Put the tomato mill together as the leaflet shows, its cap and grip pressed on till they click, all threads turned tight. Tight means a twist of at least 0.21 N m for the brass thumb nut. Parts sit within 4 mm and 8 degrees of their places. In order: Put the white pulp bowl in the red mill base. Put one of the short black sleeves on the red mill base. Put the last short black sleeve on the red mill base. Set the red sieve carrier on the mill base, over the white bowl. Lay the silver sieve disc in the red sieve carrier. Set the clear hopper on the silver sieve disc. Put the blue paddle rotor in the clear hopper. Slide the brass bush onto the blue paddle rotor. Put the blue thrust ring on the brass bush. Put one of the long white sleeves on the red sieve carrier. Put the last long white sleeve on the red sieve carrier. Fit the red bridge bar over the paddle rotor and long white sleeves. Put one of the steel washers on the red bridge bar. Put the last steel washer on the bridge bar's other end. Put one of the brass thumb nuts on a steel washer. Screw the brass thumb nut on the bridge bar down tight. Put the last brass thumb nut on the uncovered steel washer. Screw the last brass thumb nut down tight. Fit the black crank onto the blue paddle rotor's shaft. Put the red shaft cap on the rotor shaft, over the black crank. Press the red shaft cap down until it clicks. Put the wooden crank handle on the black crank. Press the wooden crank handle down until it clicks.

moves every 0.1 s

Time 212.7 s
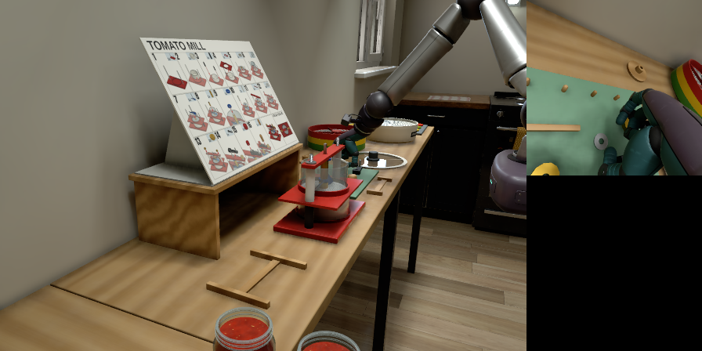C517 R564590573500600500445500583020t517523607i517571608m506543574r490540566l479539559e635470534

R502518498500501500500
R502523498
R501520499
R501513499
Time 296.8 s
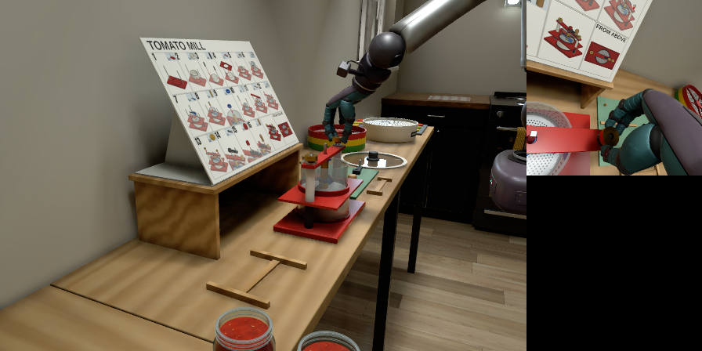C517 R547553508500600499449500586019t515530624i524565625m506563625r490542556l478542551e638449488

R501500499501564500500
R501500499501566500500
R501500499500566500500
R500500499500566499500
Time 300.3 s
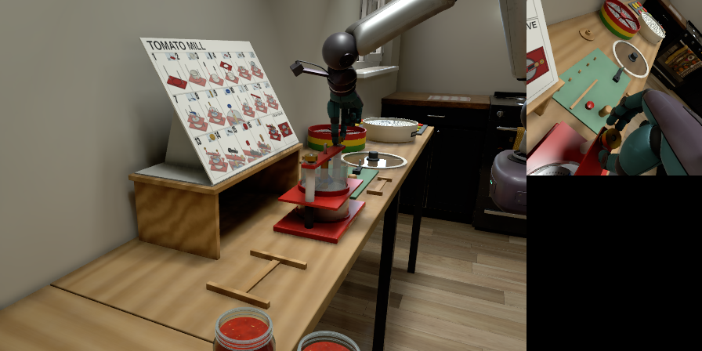C517 R546553509500600500524500597034t515522624i524571625m506572625r490541565l479539559e616457476

R502499500500431500500
R502499500500431501500
R502499500500432501500
R502498500501441501500
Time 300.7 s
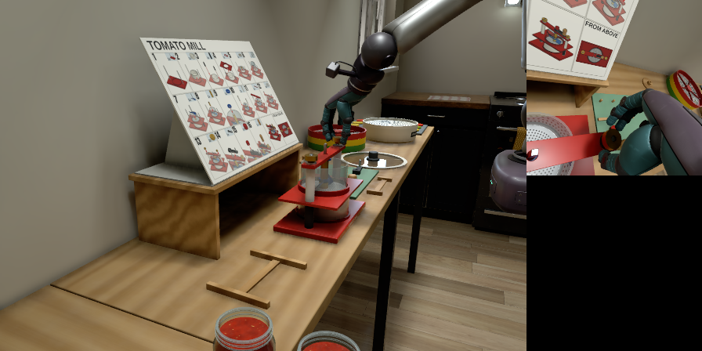C517 R546553508501600499446501584034t515522624i524571625m506572625r490540566l479539560e633450479

R502498500500451501500
R502499500500459501500
R502499501500463501500
R501499502500466501500
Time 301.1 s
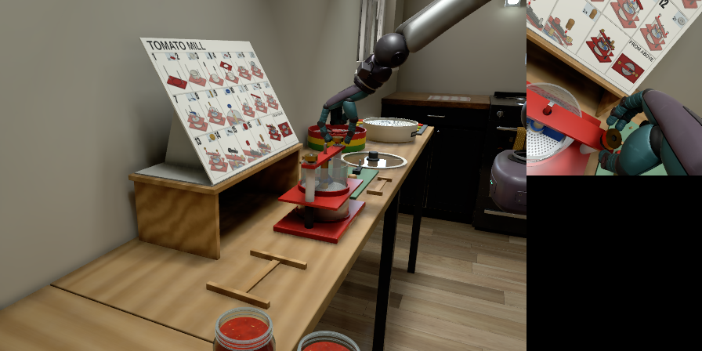C517 R547553508501600500412501548034t515522624i524571625m506572625r490540566l479539560e641448483

R501498502500469501500
R501498502500471501500
R501499501500471501500
R501499501500468501500
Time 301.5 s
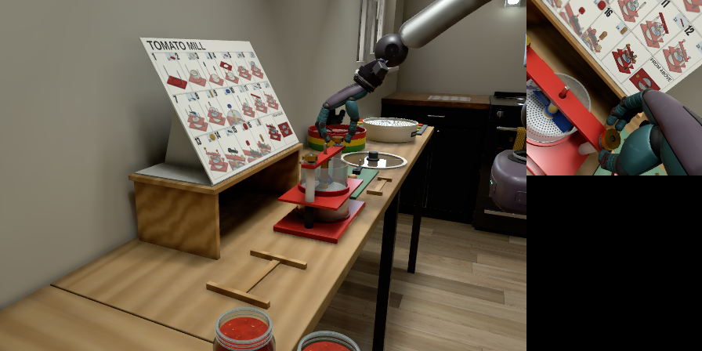C517 R546553508501600500401501515034t515522624i524571625m506572625r490540566l479539560e643449491

R501499500500465500500
R501498500500462501500
R501498500500459501500
R501498501499450501500
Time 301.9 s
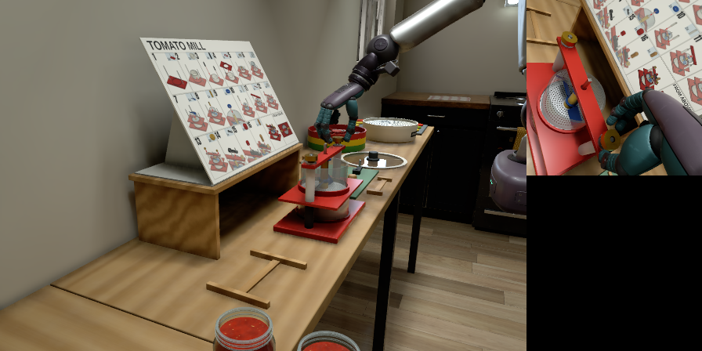C517 R546553508500600500404501470034t515522624i524571625m506572625r490540566l479539560e646453509

R502498501500440501500
R502499501500434501500e480548569
R502499501500432500500
R502500500500431500500
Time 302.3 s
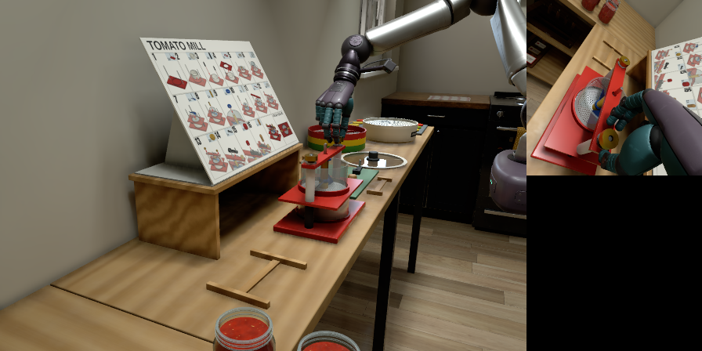C517 R547552508499600500451500413034t515522624i524571625m506572625r490540566l479539560e641468533

R502501500500431499500
R502501500500431499500
R502501500501431499500
R502500499501431499500
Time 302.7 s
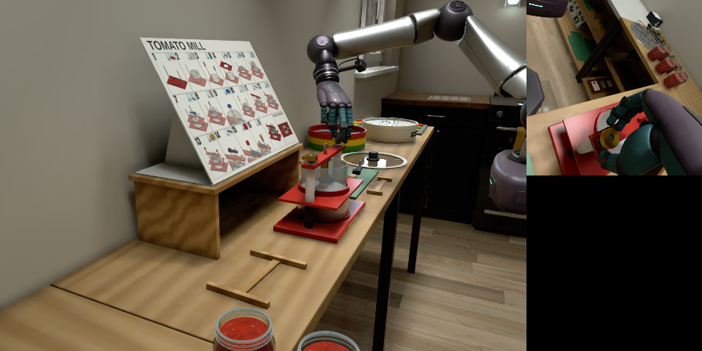C517 R547553509499600499530500405034t515522624i524571625m506572625r490540566l479539560e624483541

R502500500501431499500
R501500500501431499500
R501500499501436499500
R501499499502456499500
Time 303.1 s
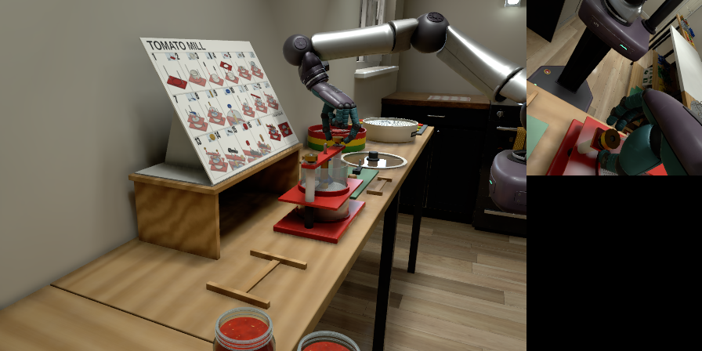C517 R547553509499600498588500453034t515522624i524571625m506572625r490540566l479539560e608490536

R501499499502477500500
hold
R501500500501498500500
hold
